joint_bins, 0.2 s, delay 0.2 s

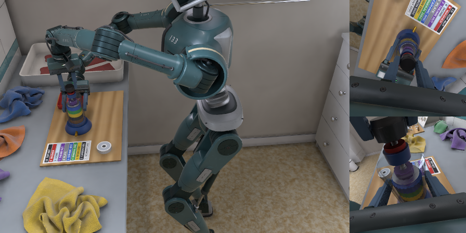R joints 75 30 -98 76 -19 39 -94, 520 28 110, 0 94 -35, 100 0 0, 70. L joints 118 6 -123 71 128 -75 155, 521 26 213, 0 0 -100, 97 24 0, 34. Torso joints 398. Base. Camera 212 1245 1003, -6 -78 -62, -100 9 -2

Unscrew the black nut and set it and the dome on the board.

128 128 128 128 128 128 128 145 132 131 133 131 127 123 115 0 128 128 128 128
